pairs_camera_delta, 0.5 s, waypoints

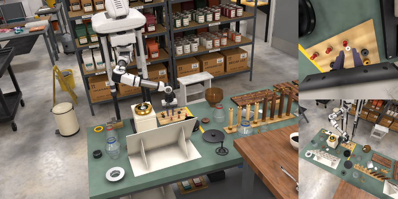R 159 110 1995, 11 86 49, -99 12 1, 25. Base. Camera 1117, -12 -87 -48

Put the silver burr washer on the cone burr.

position x=+4 y=+23 z=+10
